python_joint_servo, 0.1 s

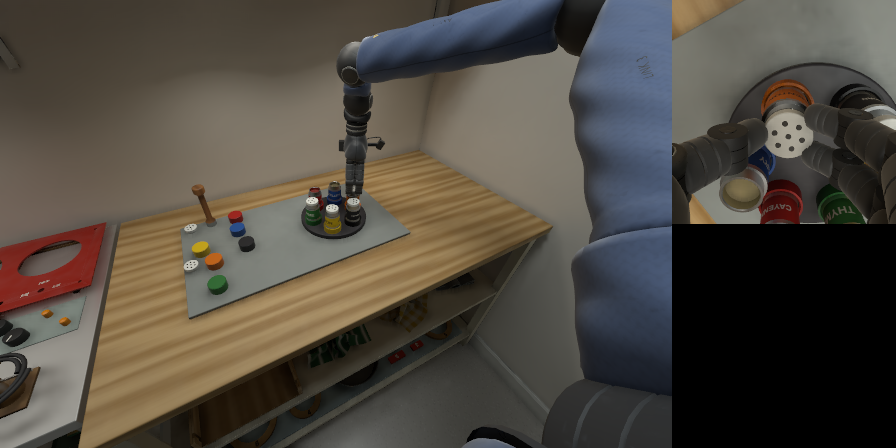R joints 121 37 -126 93 -72 23 -18, 834 -309 973, 0 1 -100, -94 34 1, 25, tips 0 -23 175, 15 24 177, -15 24 177. Torso joints 607. Base. Camera 138 -31 1433, 73 -23 -64, -30 -95 0
arm.servo_j([2.109, 0.646, -2.204, 1.623, -1.258, 0.408, -0.323])
arm.gripper.move(0.025)
arm.move_thumb(0.000, -0.023, 0.175)
arm.move_index(0.015, 0.024, 0.177)
arm.move_middle(-0.015, 0.024, 0.177)
torso.move(0.607)
base.move(0.000, 0.000, 0.000)

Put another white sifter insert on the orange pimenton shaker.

arm.servo_j([2.110, 0.646, -2.203, 1.624, -1.257, 0.405, -0.321])
arm.gripper.move(0.010)
arm.move_thumb(0.000, -0.017, 0.173)
arm.move_index(0.015, 0.019, 0.176)
arm.move_middle(-0.015, 0.019, 0.176)
